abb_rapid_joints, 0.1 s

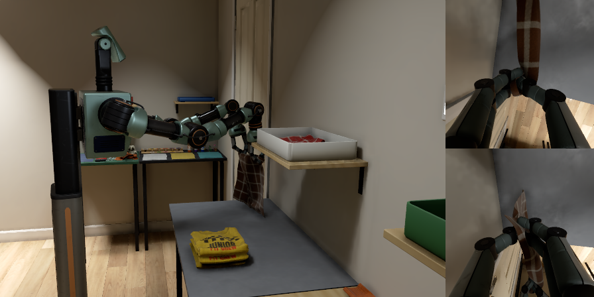R joints 68 -14 44 -3 -101 -161, 714 -85 1040, 18 7 -98, -98 14 -17, 0, tips 0 -2 145, 12 4 146, -12 3 147. L joints 66 -10 47 9 -101 7, 714 89 1040, 17 -24 -96, -98 4 -18, 0, tips 0 0 143, 12 -4 147, -12 -4 147. Torso joints 723. Base. Camera -120 -1654 1413, 38 91 -18, 92 -38 1
T_ROB_R: MoveAbsJ [67.8,-13.7,43.7,-3.3,-100.9,-160.9], vmax, fine, tool0;
T_ROB_R: g_MoveTo 0.0;
T_ROB_R: Set_thumb [0.0,-1.9,145.4];
T_ROB_R: Set_index [11.5,3.9,146.0];
T_ROB_R: Set_middle [-11.5,3.3,147.4];
T_ROB_L: MoveAbsJ [65.7,-9.5,47.2,8.6,-101.1,7.3], vmax, fine, tool0;
T_ROB_L: g_MoveTo 0.0;
T_ROB_L: Set_thumb [0.0,0.3,143.4];
T_ROB_L: Set_index [11.5,-3.6,147.3];
T_ROB_L: Set_middle [-11.5,-3.8,147.2];
Set_torso [723.1];
Set_base [0.0,0.0,0.0];

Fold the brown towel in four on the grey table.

T_ROB_R: MoveAbsJ [64.8,-13.7,48.3,-2.6,-104.1,-161.4], vmax, fine, tool0;
T_ROB_R: Set_thumb [0.0,23.3,128.7];
T_ROB_R: Set_index [11.5,-15.1,135.6];
T_ROB_R: Set_middle [-11.5,-18.7,135.0];
T_ROB_L: MoveAbsJ [63.5,-9.8,50.5,8.4,-104.2,7.8], vmax, fine, tool0;
T_ROB_L: Set_thumb [0.0,-21.2,129.5];
T_ROB_L: Set_index [11.5,16.3,136.1];
T_ROB_L: Set_middle [-11.5,16.7,135.5];
Set_base [-0.1,0.0,0.0];
